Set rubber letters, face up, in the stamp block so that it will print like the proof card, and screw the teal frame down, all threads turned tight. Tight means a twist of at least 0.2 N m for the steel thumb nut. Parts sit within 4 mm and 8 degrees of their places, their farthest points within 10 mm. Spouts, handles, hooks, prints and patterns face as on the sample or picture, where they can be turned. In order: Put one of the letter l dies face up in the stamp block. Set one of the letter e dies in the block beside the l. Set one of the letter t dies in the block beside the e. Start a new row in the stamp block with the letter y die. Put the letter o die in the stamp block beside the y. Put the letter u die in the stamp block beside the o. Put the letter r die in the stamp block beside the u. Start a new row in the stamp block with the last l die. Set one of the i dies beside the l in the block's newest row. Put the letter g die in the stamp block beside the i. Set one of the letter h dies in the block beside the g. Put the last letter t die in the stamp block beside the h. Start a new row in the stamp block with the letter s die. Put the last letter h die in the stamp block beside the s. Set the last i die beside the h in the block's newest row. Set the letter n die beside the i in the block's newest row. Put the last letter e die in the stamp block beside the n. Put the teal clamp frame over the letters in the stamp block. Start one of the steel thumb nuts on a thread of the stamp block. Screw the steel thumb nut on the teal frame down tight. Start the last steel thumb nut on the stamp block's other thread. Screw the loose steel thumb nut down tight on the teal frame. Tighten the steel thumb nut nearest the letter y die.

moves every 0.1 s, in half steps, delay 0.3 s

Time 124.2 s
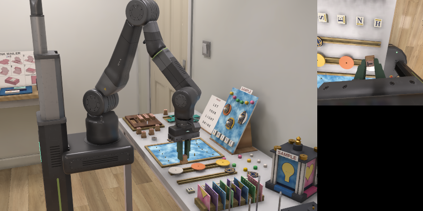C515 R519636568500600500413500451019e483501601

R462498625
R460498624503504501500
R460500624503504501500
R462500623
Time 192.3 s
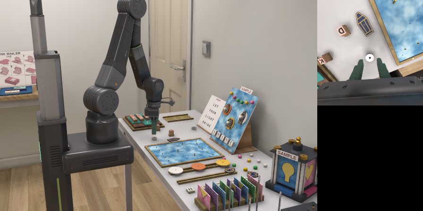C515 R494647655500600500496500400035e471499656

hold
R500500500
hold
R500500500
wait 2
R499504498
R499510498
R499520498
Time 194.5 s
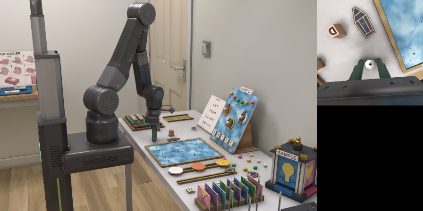C515 R494656656500600500495500400027e480506665

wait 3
R499490498
R499480498
R497462499
R497448504500498500500
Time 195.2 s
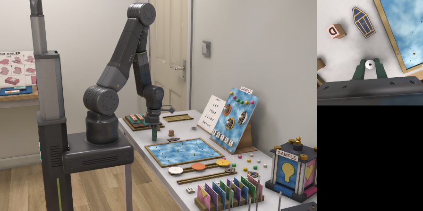C515 R494655656500600500495500400025e480506664

R495446516500486500500
R492452536500474500500
R486466567500456500500
R480482590500440500500
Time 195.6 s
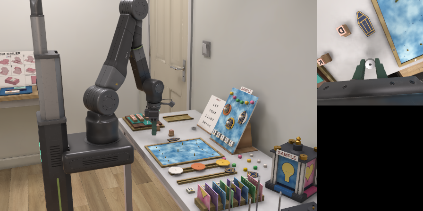C515 R493644658500600500503500400025e469498655

R478492607501430502500
R478498612501426502500
R477502610501428502500
R480504602503432501500
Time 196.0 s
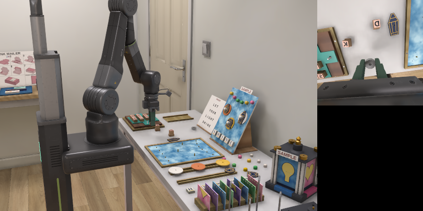C515 R489640679500600500547500412025e459496658

R484510579503446501500
R488516554501464502500
R494516526500480500500
R499512507
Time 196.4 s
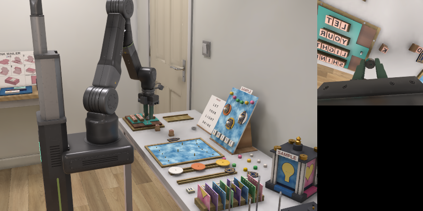C515 R485642697500600500579500439025e456500669

R500506500
hold
hold
hold
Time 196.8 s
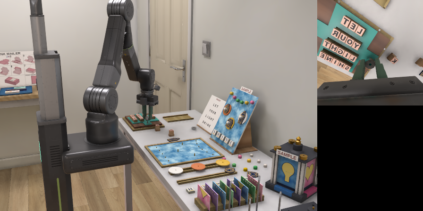C515 R485644701500600500584500446025e456502673

hold
hold
R500498496
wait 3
R501500497
R501502497
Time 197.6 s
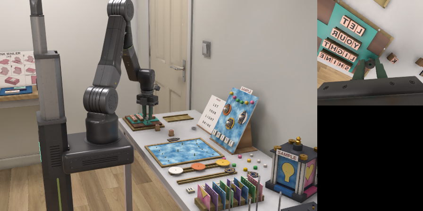C515 R485644701500600500584500446025e456502673

R499506498
R499508498
R499510498
R499510498
R499510498
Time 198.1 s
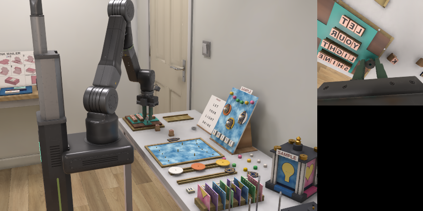C515 R485646701500600500584500446025e457503674

R501510497
R501508497
R501504497
R501502497
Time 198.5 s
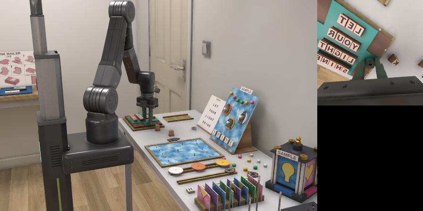C515 R485648701500600500584500446025e458504676

hold
hold
R501502497500548500500
R501502497500598500500
R501502497500618500500
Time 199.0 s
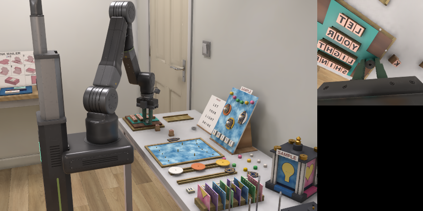C515 R484649701500600500582500442025e458505677

R501502497500620500500
R499502498500620500500
R499502498500620500500
R500502500500620500500
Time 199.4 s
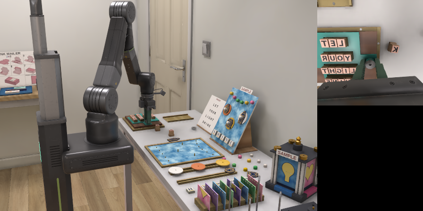C515 R485649700500600500520500402025e458505677

R500502500500620500500
R500502500500620500500
R500502500500620500500
R501502502500618500500
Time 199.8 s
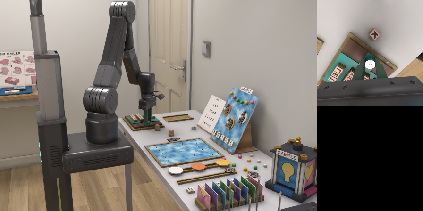C515 R485649700500600500435500424025e458505677

R501502502500618500500
R501502502500620500500
R501502502500620500500
R503502501500620500500
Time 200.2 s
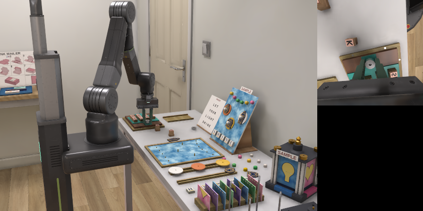C515 R484649700500600500400500502025e458505677

R503502501502620499500
R502502499502620499500
R502502499500620500500
R502502499500620500500
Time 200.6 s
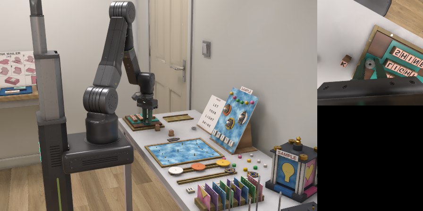C515 R484649700500600500440500580024e458505677

R502502499500620500500
R502502499500620500500
R502502499500618500500
R502502499500618500500
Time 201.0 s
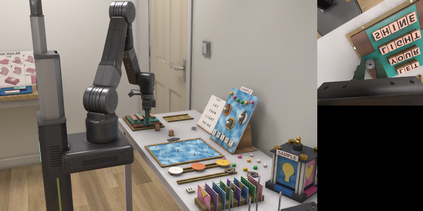C515 R484649700499600500525500597024e458505677

R502502499500620500500
R502502499500620500500
R502502499500612500500
R502502499500570500500
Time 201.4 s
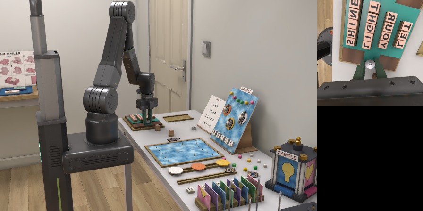C515 R484649700500600500591500541024e458505677

hold
R502502499500504500500
hold
R502502499500500500510
